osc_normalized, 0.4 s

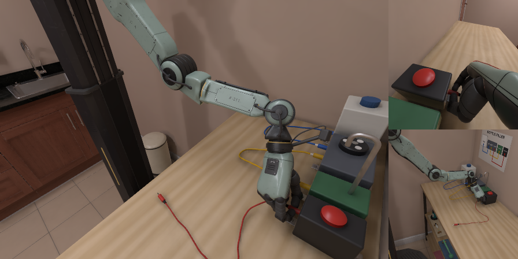R 702 -312 41, 44 -7 -89, -47 -87 -17, 0, tips 22 43 128, 25 67 130, 8 55 76, -14 52 68. Base. Camera 580 -653 520, -30 77 -56, 95 30 -9

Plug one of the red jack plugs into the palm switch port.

[0.020, -0.008, 0.000, 0.000, 0.000, 0.000, 1.00, -0.006, -0.004, 0.003, 0.000, 0.000, 0.000, 0.000, 0.000, 0.000, 0.000, 0.000, 0.000, 0.000, 0.000, 0.000]
